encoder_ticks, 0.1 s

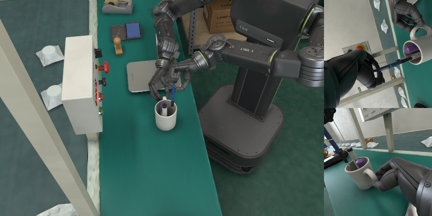R joints 10 50 -25 126 24 -46 97, 512 -165 62, 36 74 -58, 90 -43 0, 8, tips 14 27 104, 18 47 106, 4 48 105, -11 41 103, -23 43 92. L joints 106 13 -106 108 28 -61 28, 560 -92 209, 84 20 -49, -26 96 -5, 3, tips 15 -27 90, 16 -47 91, 5 -37 56, -9 -35 50, -18 -34 45. Torso joints 600. Camera 1110 297 1025, -47 -37 -81, -61 79 -1
2164,2620,1766,3477,2325,1524,3149,8,14,27,104,18,47,106,4,48,105,-11,41,103,-23,43,92,3260,2195,844,3273,2367,1358,2366,3,15,-27,90,16,-47,91,5,-37,56,-9,-35,50,-18,-34,45,600

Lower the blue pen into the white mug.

2164,2621,1766,3479,2326,1523,3150,0,16,44,98,17,35,101,3,42,102,-11,42,103,-23,43,92,3197,2179,805,3261,2277,1353,2412,0,15,-29,89,16,-44,90,5,-37,55,-9,-35,50,-18,-34,45,599
